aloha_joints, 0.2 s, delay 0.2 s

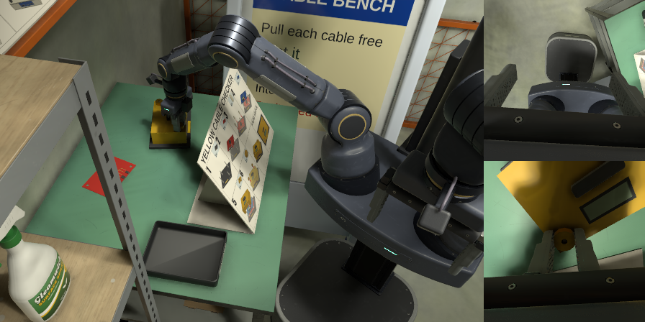R joints 39 41 -53 83 36 52 -23, 208 -666 82, 0 0 -100, -96 -30 0, 23. L joints -32 25 3 55 -19 111 30, 437 90 510, 0 0 -100, 0 -100 0, 110. Torso joints 577. Base. Camera 828 98 987, -52 -42 -74, -66 75 4
[-0.554, 0.437, 0.056, 0.954, -0.331, 1.939, 0.516, 1.00, 0.679, 0.722, -0.918, 1.454, 0.621, 0.905, -0.405, 0.21, 0.577, 0.000, 0.000, 0.000]

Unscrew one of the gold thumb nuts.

[-0.554, 0.437, 0.056, 0.954, -0.332, 1.939, 0.516, 1.00, 0.784, 0.653, -0.720, 1.449, 0.426, 0.861, -1.196, 0.00, 0.577, 0.000, 0.000, 0.000]
